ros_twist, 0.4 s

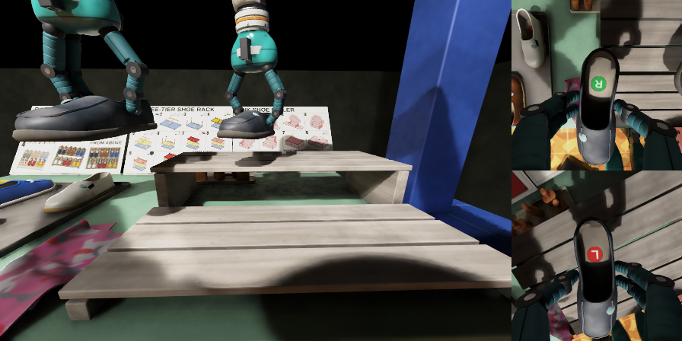R 596 -1 210, 14 -4 -99, -35 -94 -1, 49, tips 0 -34 145, 12 31 146, -12 33 146. L 481 218 228, 21 0 -98, -3 -100 0, 47, tips 0 33 145, 12 -30 146, -12 -32 147. Base. Head 0 15. Camera 190 0 202, 97 0 -26, 0 -100 0

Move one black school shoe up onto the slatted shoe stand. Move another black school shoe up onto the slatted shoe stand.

right_twist: {linear: {x: 0.111, y: 0.152, z: 0.033}, angular: {x: -0.04, y: -0.08, z: 0.75}}
right_gripper: {position: 0.034}
right_thumb: {thumb_x: 0.000, thumb_y: 0.000, thumb_z: 0.000}
right_index: {index_x: 0.000, index_y: 0.000, index_z: 0.000}
right_middle: {middle_x: 0.000, middle_y: 0.000, middle_z: 0.000}
left_twist: {linear: {x: 0.004, y: 0.007, z: 0.004}, angular: {x: -0.01, y: -0.01, z: 0.08}}
left_gripper: {position: 0.032}
left_thumb: {thumb_x: 0.000, thumb_y: 0.000, thumb_z: 0.000}
left_index: {index_x: 0.000, index_y: 0.000, index_z: 0.000}
left_middle: {middle_x: 0.000, middle_y: 0.000, middle_z: 0.000}
cmd_vel: {linear: {x: 0.000, y: 0.000}, angular: {z: 0.000}}
head: {pan: 0.00, tilt: 0.00}
